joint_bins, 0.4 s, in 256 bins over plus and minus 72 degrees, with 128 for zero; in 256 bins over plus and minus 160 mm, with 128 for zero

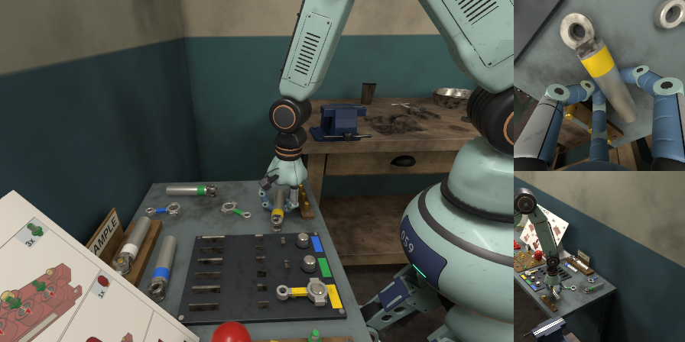R joints 21 28 128 9 16 40, 331 -141 17, 1 -1 -100, 34 -94 1, 16, tips 0 -6 146, 31 18 146, -5 3 146. Torso joints 278. Base. Camera 422 414 432, -3 -88 -48, -100 4 -1

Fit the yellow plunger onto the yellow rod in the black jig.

128 127 128 127 129 129 1 128 128 128 128 128 128 128 128 128 128 128 128 128
